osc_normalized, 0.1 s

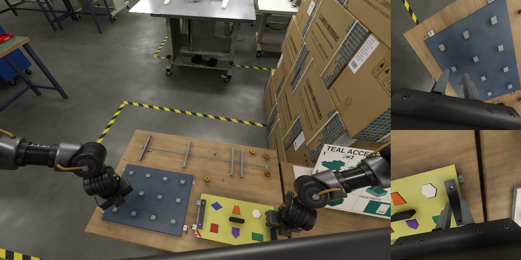R 218 -328 51, 0 0 -100, -28 -96 1, 22. L 355 255 110, 0 0 -100, 57 -82 0, 32. Base. Head -6 52. Camera 126 -8 817, 62 -6 -78, -10 -100 0

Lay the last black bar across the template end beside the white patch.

[-0.001, 0.000, -0.015, 0.000, 0.000, 0.000, 0.78, 0.000, 0.000, 0.000, 0.000, 0.000, 0.000, 0.42, 0.000, 0.000, 0.000, 0.000, 0.000]
